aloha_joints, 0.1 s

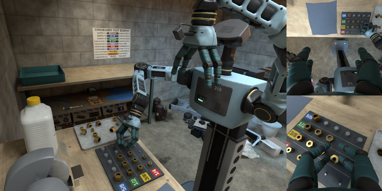R joints 91 53 -106 117 -127 47 -40, 532 -112 57, 55 32 -77, 50 -87 0, 17, tips 19 -17 131, 19 16 131, -19 17 131, -19 -17 131. L joints 156 16 -132 60 -30 111 -59, 443 159 452, 0 0 -100, 0 -100 0, 112, tips 19 66 131, 19 -66 131, -19 -66 131, -19 66 131. Torso joints 716. Base. Camera 819 489 581, -49 -78 -38, -86 51 5
[2.723, 0.274, -2.308, 1.055, -0.524, 1.933, -1.022, 1.00, 0.019, 0.066, 0.131, 0.019, -0.066, 0.131, -0.019, -0.066, 0.131, -0.019, 0.066, 0.131, 1.592, 0.924, -1.843, 2.048, -2.210, 0.813, -0.695, 0.15, 0.019, -0.017, 0.131, 0.019, 0.016, 0.131, -0.019, 0.017, 0.131, -0.019, -0.017, 0.131, 0.716, 0.000, 0.000, 0.000]

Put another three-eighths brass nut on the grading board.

[2.723, 0.274, -2.307, 1.055, -0.524, 1.933, -1.022, 1.00, 0.019, 0.066, 0.131, 0.019, -0.066, 0.131, -0.019, -0.066, 0.131, -0.019, 0.066, 0.131, 1.587, 0.924, -1.843, 2.049, -2.218, 0.808, -0.692, 0.15, 0.019, -0.016, 0.131, 0.019, 0.016, 0.132, -0.019, 0.013, 0.130, -0.019, -0.012, 0.129, 0.716, 0.000, 0.000, 0.000]
